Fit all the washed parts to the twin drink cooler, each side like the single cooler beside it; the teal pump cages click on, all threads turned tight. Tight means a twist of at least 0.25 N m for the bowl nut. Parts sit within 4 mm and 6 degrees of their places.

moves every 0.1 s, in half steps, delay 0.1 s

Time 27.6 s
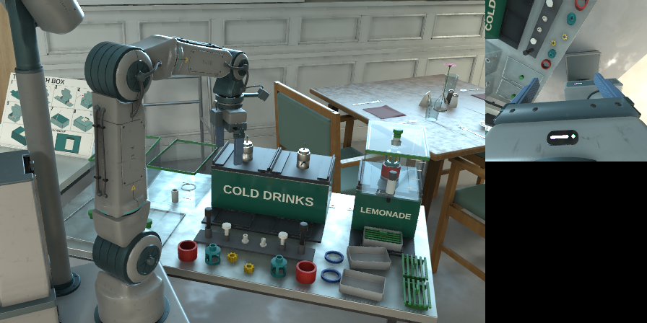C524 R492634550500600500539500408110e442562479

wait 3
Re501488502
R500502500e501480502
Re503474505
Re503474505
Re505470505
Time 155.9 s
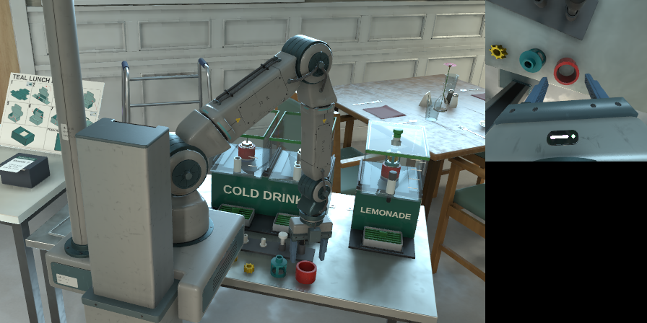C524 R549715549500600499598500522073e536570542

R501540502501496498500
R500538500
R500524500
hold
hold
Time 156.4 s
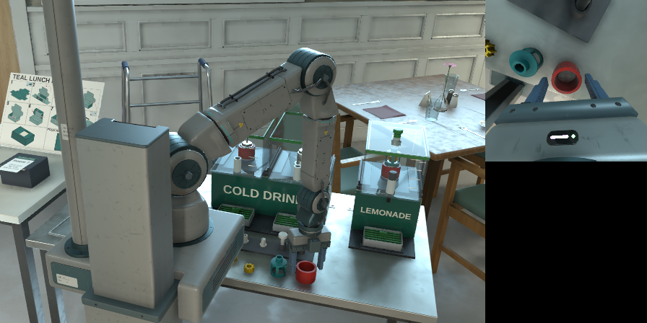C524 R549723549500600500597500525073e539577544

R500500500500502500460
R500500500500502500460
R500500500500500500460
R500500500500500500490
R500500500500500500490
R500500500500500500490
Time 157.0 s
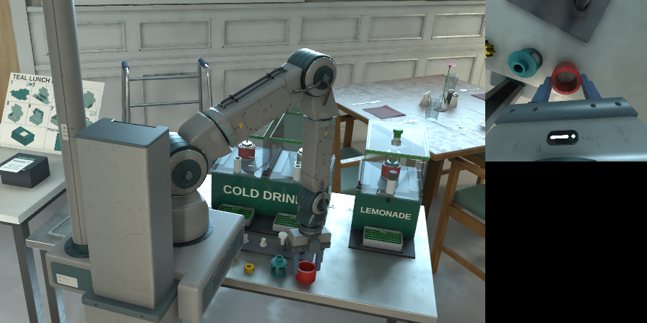C524 R549723549500600500597500524056e539577544

hold
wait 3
R500476500
R499450502
R499420510500494500500
R498404522499488502500
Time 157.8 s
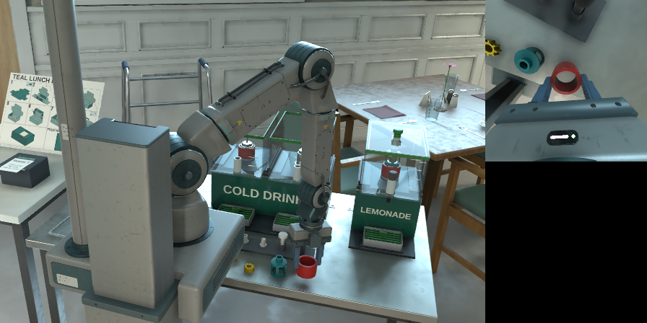C524 R549715550501600500597500525056e535569542

R500396537499480502500e442416486
R500396546500476500500e437422489
R501400552500474500500e439430490
R500402554500472500500e442440484
R499402558500470500500e446446484
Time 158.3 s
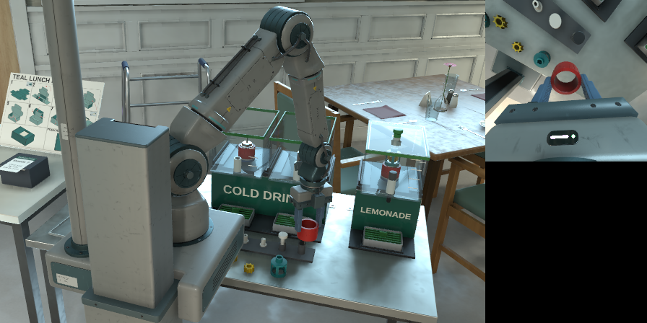C524 R549686563500600500588500547056e520550539

R501402558500468500500e449452480
R501402558500466500500
R501404558500464500500
R501402558500464500500
R501404558500464500500
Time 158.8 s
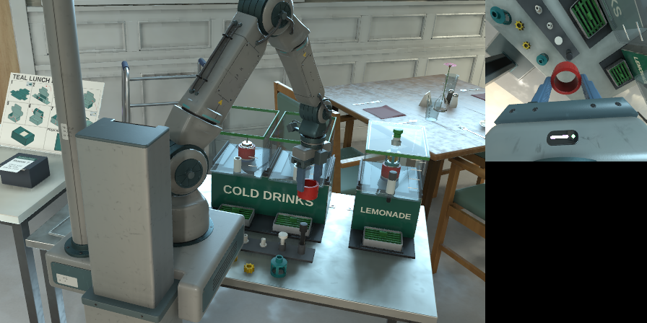C524 R550664577500600500572500569056e508540534

R500406560500464500500
R501408565500462500500
R502414569499462502500
R503424573499462502500
R506442578502462501500
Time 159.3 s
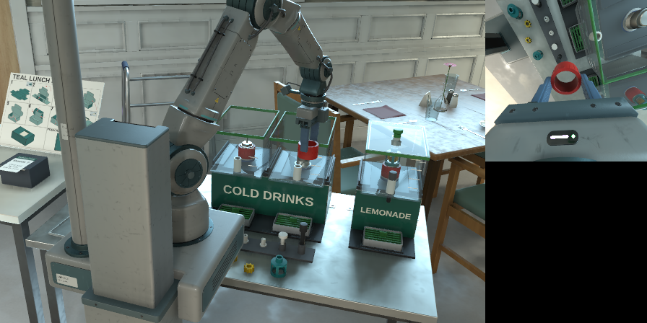C524 R550641593500600499546501589056e504537533

R508460585502460501500
R510480594500460500500
R512498601500462500500
R513516605501464498500
R513528605502466499500
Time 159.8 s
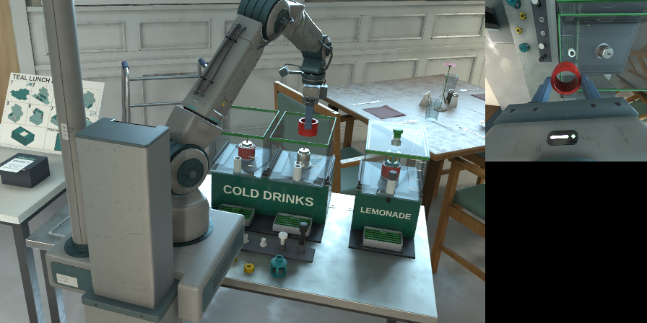C524 R553637617500600499513501599056e511548546

R513538607502468501500
R513546605502470501500
R513554599500470500500
R511560590502474499500
R510566565502482499500
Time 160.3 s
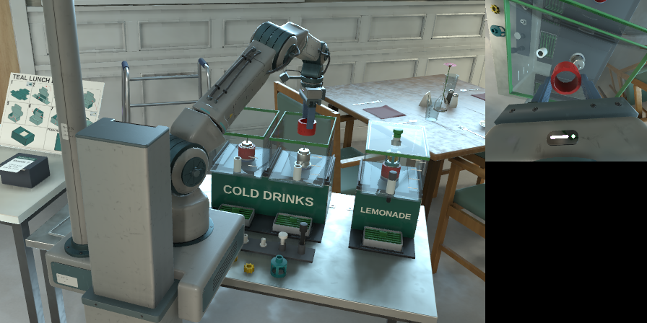C524 R556649643499600499486501599056e518572566

R506566539502490499500
R504560516
R501550504
R500530500500500500500
hold
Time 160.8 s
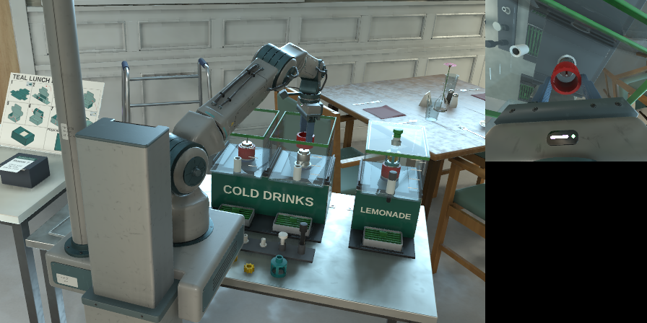C524 R556663648500600500482500598056e519582571

hold
hold
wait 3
R500512500
R499524502
R499530502
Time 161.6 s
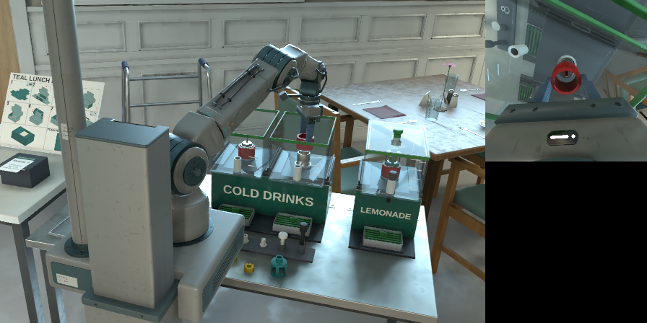C524 R556664648500600500482500598056e519583572

R501528502
R500534500
R500542500
R500540500
R500530500
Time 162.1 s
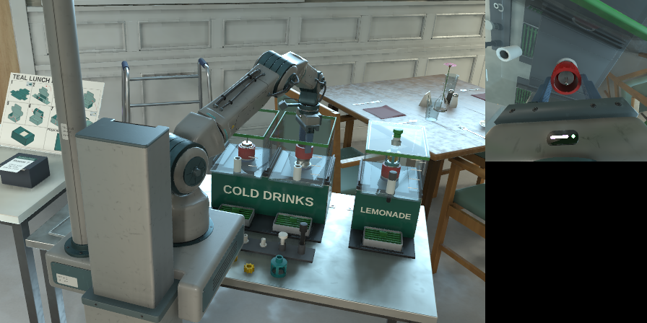C524 R556673648500600500482500598056e520588573

R501516498
hold
hold
R502504501500546500500
R500504500500590500500
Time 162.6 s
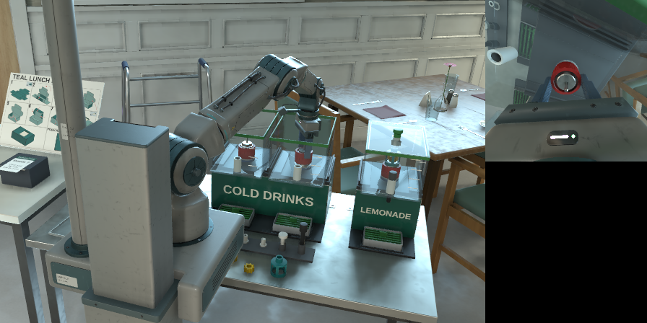C524 R556676648500600500483500599056e520588573

R500504500500614500500
R500504500500616500500
R502504501500618500500
R502504501500618500500
R502504501500618500500
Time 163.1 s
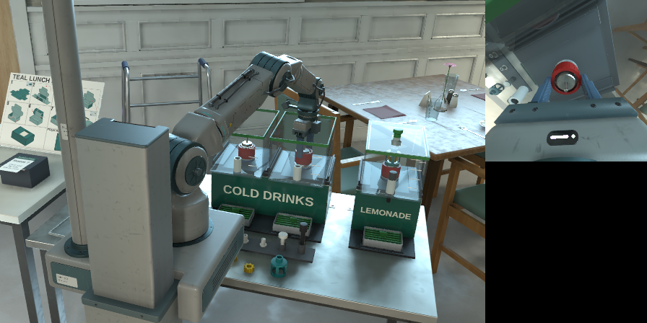C524 R556676648500600500573500569056e516587576

R501504502500618500500
R501504502499618502500
R501504502499618502500
R503504503499618502500
R504504501502618501500
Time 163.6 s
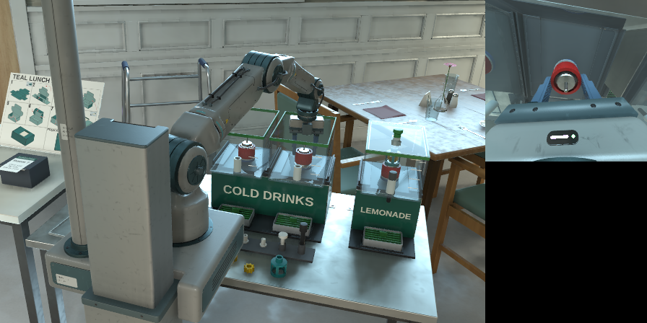C524 R556676648501600500597499475056e511587579

R504506501502618501500
R504506501502618501500
R504506501502618501500
R504506501502618501500
R504506501502618501500
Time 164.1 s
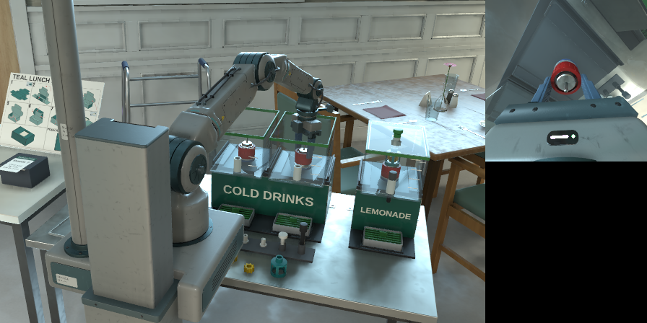C524 R556676648501600500529500404056e506587582

R504506501502620501500
R504506499502620501500
R504506499500618500500
R504506499500618500500
R504506499500618500500
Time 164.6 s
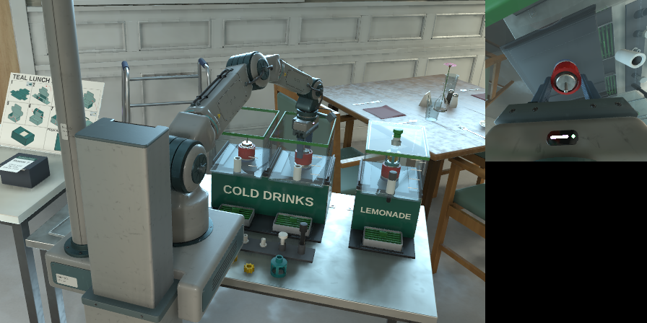C524 R556676648500600500434500425056e502589584

R504506499500618500500
R505506497500610500500
R503506497500574500500
hold
hold
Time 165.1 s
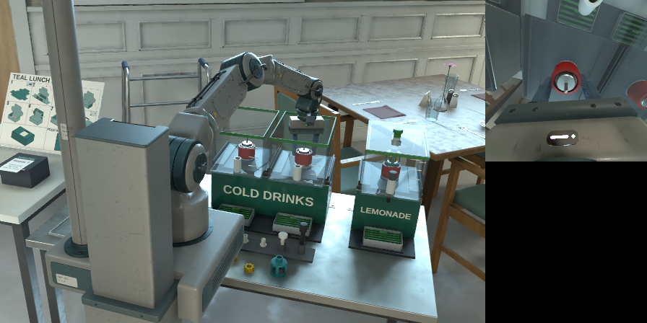C524 R556676649501600500400501498056e499590586

hold
R503506497499502502510
hold
hold
hold
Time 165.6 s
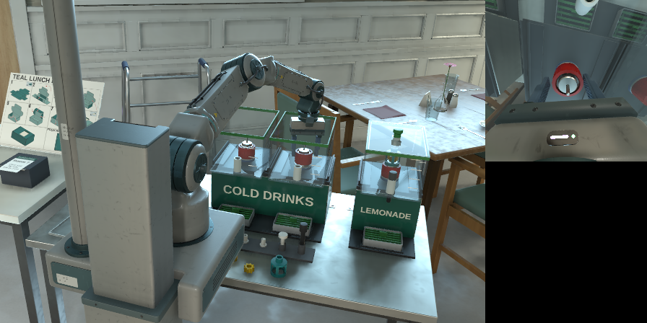C524 R557677648500600500400500499066e500591586

R497498503501474498500
R497500503501432498500
R498500501500398500500
R501498498500386500500
R502498499500384500500
